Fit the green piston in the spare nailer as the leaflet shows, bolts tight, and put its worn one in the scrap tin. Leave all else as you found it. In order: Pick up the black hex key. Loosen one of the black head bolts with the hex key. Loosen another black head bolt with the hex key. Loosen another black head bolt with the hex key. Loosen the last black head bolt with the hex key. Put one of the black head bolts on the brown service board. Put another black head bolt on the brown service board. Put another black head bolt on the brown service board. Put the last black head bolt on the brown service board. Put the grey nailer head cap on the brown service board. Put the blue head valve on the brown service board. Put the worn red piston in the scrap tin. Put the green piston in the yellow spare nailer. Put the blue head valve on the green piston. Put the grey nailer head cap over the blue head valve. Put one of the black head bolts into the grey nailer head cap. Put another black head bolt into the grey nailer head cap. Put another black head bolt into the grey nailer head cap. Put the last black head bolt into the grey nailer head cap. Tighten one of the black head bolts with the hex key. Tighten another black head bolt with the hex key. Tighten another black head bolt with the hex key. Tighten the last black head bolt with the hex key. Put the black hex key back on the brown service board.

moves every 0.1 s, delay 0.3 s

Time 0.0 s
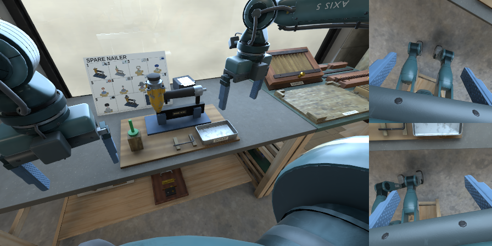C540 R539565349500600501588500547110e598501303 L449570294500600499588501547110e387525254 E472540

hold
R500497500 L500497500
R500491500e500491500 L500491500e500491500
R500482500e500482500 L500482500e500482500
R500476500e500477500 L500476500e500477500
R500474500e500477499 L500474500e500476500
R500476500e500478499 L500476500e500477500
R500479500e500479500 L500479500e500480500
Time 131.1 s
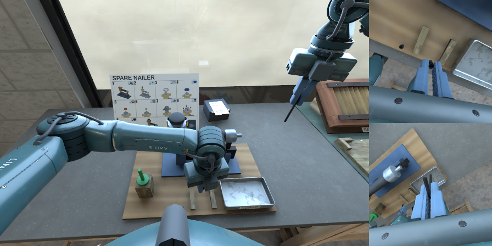C542 R575564340500600500594500465004e619524280 L513625305500600500598500522009e438563307 E497542

L500517499
hold
L500501500
hold
hold
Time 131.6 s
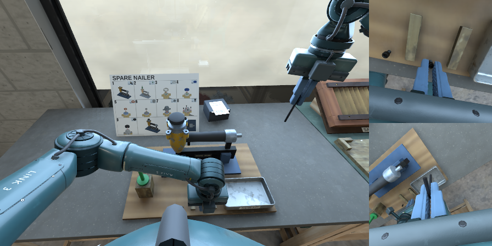C542 R575564340500600500594500465004e619524280 L515644299500600500600500504009e442571304 E497542

L500500500
hold
hold
hold
L500500500500500500510
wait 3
L500493500500497500500
L500477500500491500500
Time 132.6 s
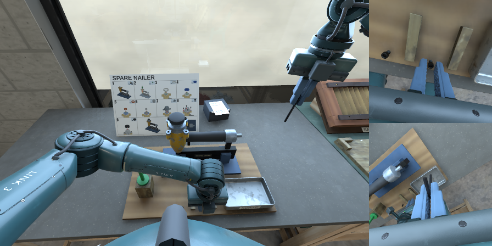C542 R575564340500600500594500465004e619524280 L515644299500600500600500504019e442571304 E497542

L500463505500482500500
L501458514500472500500
L501458523500465500500
L501459530500463500500
L501461533500463500500
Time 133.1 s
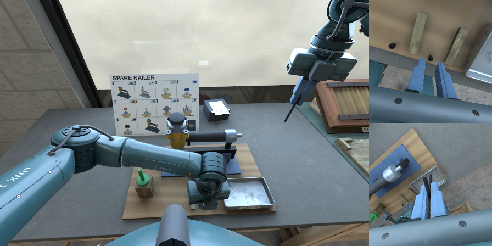C542 R575564340500600500594500465004e619524280 L515635300500600500598500518019e441568305 E497542

L502461534500463500500
L502461534500463499500
L500462535500463499500
L498464536500463500500
L494467537500463500500
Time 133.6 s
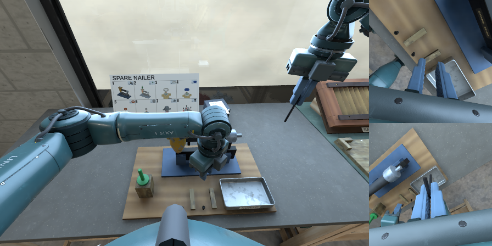C542 R575564340500600500594500465004e619524280 L516611317500600500560500580019e441557308 E497542

L490470538500463500500
L485474541500464500500
L482477541500464500500
L481479540500463500500
L481483534500463500500e504492500
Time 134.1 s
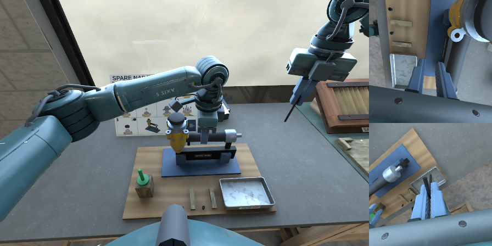C542 R575564340500600500594500465004e619524280 L513593338500600500494500600019e444547309 E497542

L479492521500465500500
L480502510500471500500
L487509503501484500500
L496510500
L500506499
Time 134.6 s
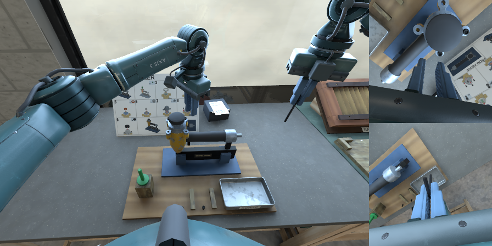C542 R575564340500600500594500465004e618524280 L503584354500600499437501578019e444543310 E497542

hold
hold
L500505500
L500509501
L500511501
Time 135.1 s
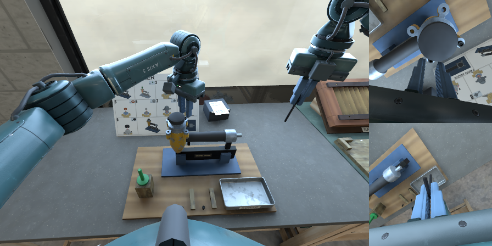C542 R575564340500600500594500465004e619523280 L500588355500600500427500568019e441545310 E497542

L500510501
L500507500
hold
hold
L500500500500499501495
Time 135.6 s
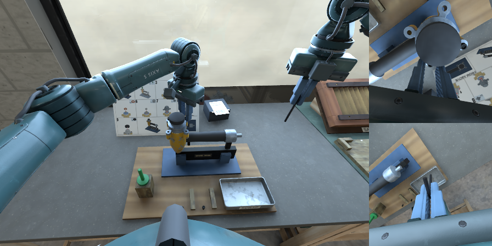C542 R575564340500600500594500465004e619524280 L500592355500600500427500568019e441548309 E497542

hold
L500499500500500500495
L500499500500500500496
L500500500500500500497
hold
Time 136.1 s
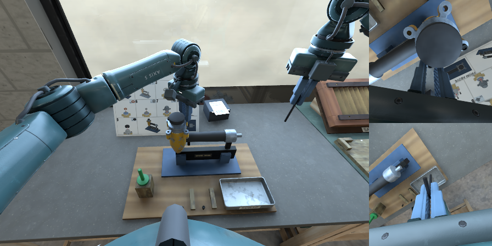C542 R575564340500600500594500465004e619524280 L500593355499600500426499568010e441548309 E497542

L500500500500500500497
L500498500
L500496500
hold
hold
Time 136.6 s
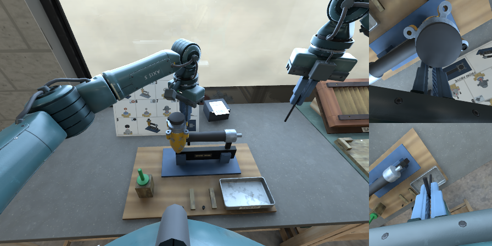C542 R575564340500600500594500465004e619523280 L500592355499600500426500568009e441547309 E497542

hold
L501492500500501500500
L502484499500502500500
L509483492500506499500
L516489483500511499500
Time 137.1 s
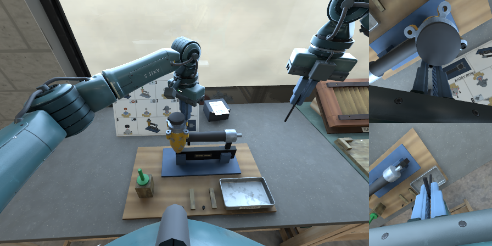C542 R575564340500600500594500465004e619523280 L500591355499600500426500568009e441547310 E497542

L520502473500513500500
L521514465500513500500
L522522461500513500500
L522524460500513500500
L518528462499513500500
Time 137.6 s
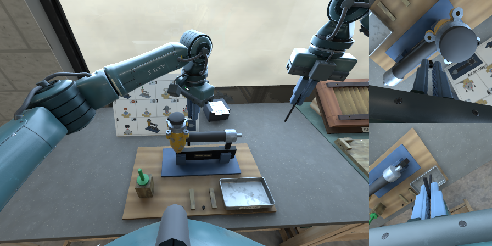C542 R575564340500600500594500465004e618523280 L508588344500600500440500580009e442546310 E497542

L513532465499512500500
L507538469500512500500
L502542473500513500500
L499545475500513500500
L498545476500513500500
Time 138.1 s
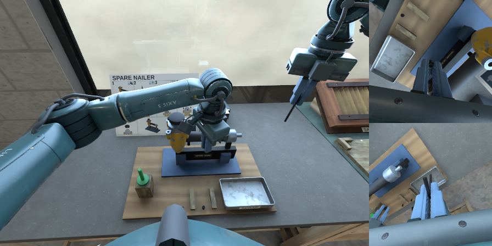C542 R575564340500600500594500465004e619524280 L516602326500600500459500591009e444554309 E497542

L497544478500513500500
L497543480500513500500e496524491
L498547485500512500500
L499549490500511500500
L499535495500507500500
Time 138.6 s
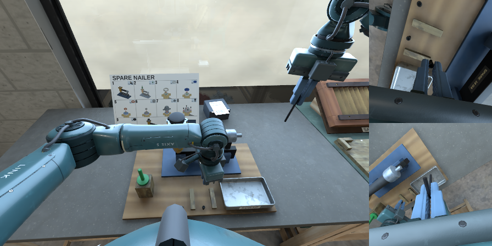C542 R575564340500600500594500465004e619524280 L515629311500600500486500599009e440569304 E497542

L500517498
L500505500
L500502500
hold
hold
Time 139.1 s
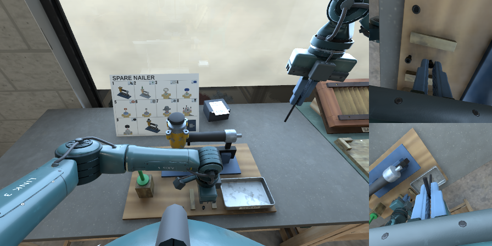C542 R575564340500600500594500465004e619524280 L515644309500600500496500600009e441576301 E497542

L500500500
hold
hold
hold
L500500500500500500510
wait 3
L500494500500498500500
L500478500500492500500
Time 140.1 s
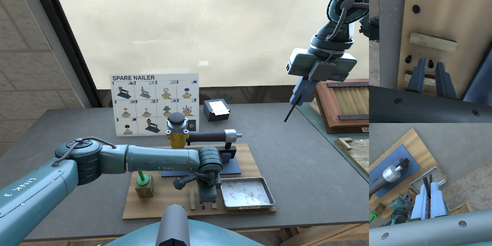C542 R575564340500600500594500465004e619524280 L515644308500600500496500600019e441576301 E497542

L497463502500484500500
L492455507500475500500
L487453510499469500500
L484454514499467500500
L482456515500467500500
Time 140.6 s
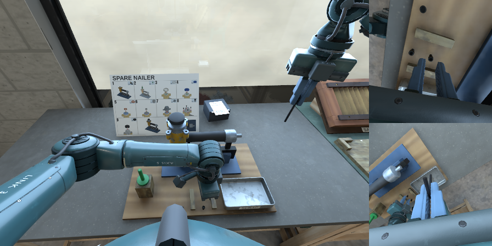C542 R575564340500600500594500465004e619524280 L515635309500600500484500599019e440573303 E497542

L481456516500466500500
L481455516499467500500e486474506
L481455516499467500500e486464507
L481455516500467501500e486459506
L482456517500466501500e485458503
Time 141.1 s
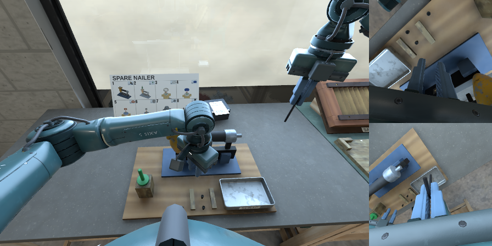C542 R575564340500600500594500465004e619524280 L506610316501600500430500572019e432564305 E497542

L482459519499467500500e488461501
Re500502501 L482466523499467500500e488464498
L482474530500467500500e493472498
L483483538500467500500
L483493541500467500500
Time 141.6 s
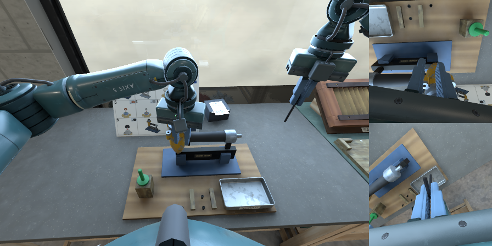C542 R575564340500600500594500465004e619524280 L496586326500600500401500517019e424543308 E497542

L484498542500467500500
L487505539500467500500
L493516529500468500500
L497523518501474500500
L499521508501486500500
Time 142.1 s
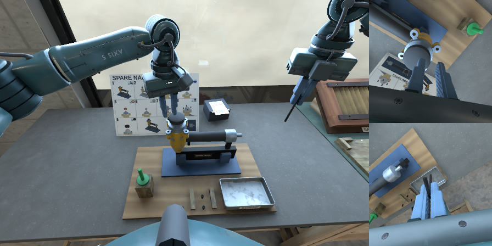C542 R575563340500600500594500465004e619524280 L486578348500600499413500450019e424535308 E497542

L500513501
L501506500
hold
hold
hold
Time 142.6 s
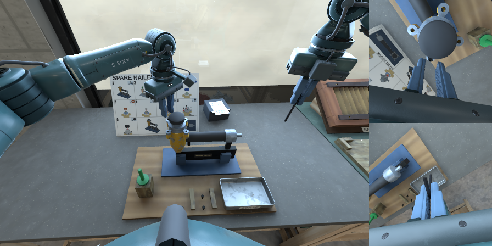C542 R575563340500600500594500465004e619524280 L484587354500600500433500426019e426539308 E497542

L500504499
L500509500
L499512500
L500511500
L500507500
hold
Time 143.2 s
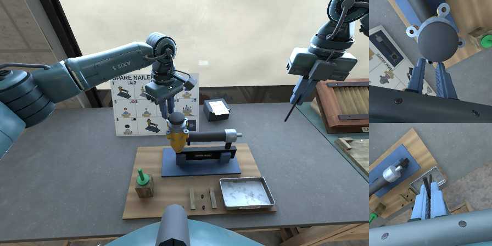C542 R575563340500600500594500465004e619524280 L485589354500600500432500427019e425540308 E497542

hold
L500500500500500501495
hold
L500499500500500500495
L500499500500500500496
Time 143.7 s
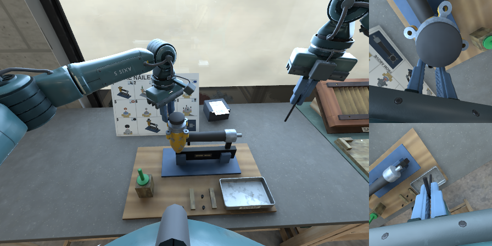C542 R575563340500600500594500465004e619524280 L484592354500600500432500427019e425542308 E497542

hold
L500500500500500500497
hold
hold
hold
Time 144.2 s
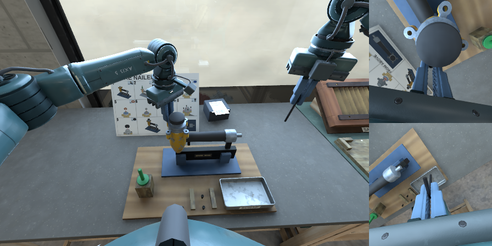C542 R575563340500600500594500465004e619524280 L485592354499600500432500427009e426541308 E497542

L500499500
L500497500
L500497500
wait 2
L500492501500501500500
L497485500500502500500
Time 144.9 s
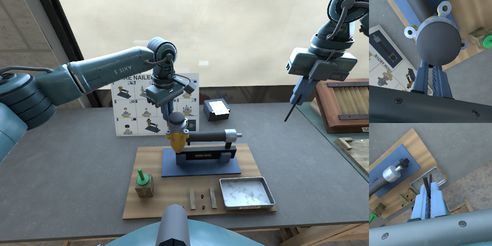C542 R575563340500600500594500465004e619524280 L484591354500600500432500427009e426541308 E497542

L490484493500507500500
L482488484500512500500
L482493472500514499500
L485498461500515500500
L487500454500515500500
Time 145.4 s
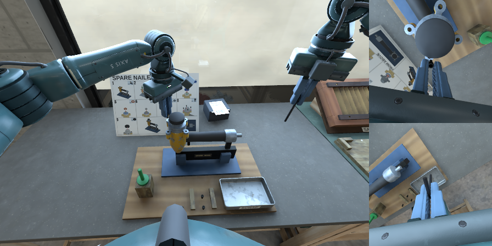C542 R575563340500600500594500465004e618524280 L482586352500600500427500432009e420538307 E497542

L488501451500515500500
L490505452499515501500
L493509456499515501500
L499518463499515500500
L504527469499515500500
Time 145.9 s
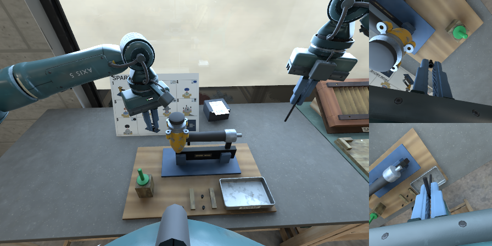C542 R575563340500600500594500465004e619524280 L474585333501600501412501452009e406539301 E497542

L509535475499515500500
L514541480500515500500
L517545482500515500500
L517546483500515500500
L516545483500515500500
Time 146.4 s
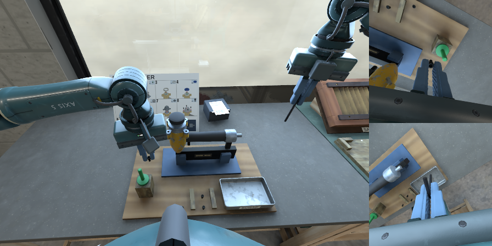C542 R575563340500600500594500465004e619524280 L475596314500600500402500479009e401546298 E497542

L516544483500515500500
L515542485500514500500e516519502
L513541487500514500500
L510544490500514500500
L506546493500513500500
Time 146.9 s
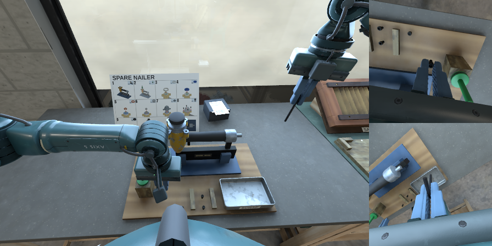C542 R575563340500600500594500465004e619524280 L484623303500600500400500510009e410561300 E497542

L503533497500508500500
L501517500
hold
L500502500
hold
